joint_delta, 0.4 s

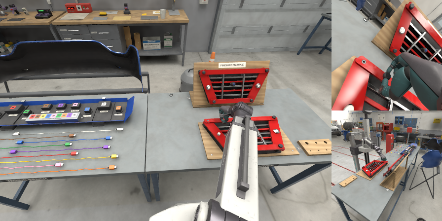R joints 27 85 32 20 -53 -35, 615 -219 83, 1 -1 -100, 100 0 1, 4, tips 17 29 104, 19 62 104, 7 33 78, -8 30 70, -17 31 62. Torso joints 695. Base. Head -3 47. Camera 33 168 803, 68 -4 -73, -5 -100 0

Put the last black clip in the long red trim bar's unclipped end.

R500500500501500499497t500501499i500497498m500500500r500500498l501501500 B514551500
